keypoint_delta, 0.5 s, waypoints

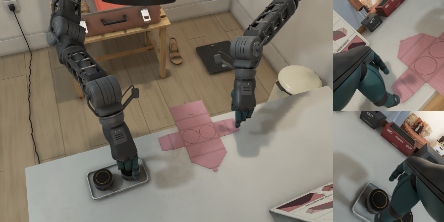R -94 805 433, 0 100 -1, 39 -1 -92, 53, tips 15 0 124, 16 93 125, 6 44 75, -10 40 66. L 235 826 612, 0 100 0, -4 0 100, 34, tips 15 -13 125, 15 -81 125, 6 -43 74, -10 -40 66. Base. Camera 1723, 1 80 61, 100 -1 0

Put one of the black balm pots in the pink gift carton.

R500500500501500495498500504t500500500i500500500m500500500r500500500 L504524500483500497514500503t500500500i500500500m500500499r500500500 B500500500
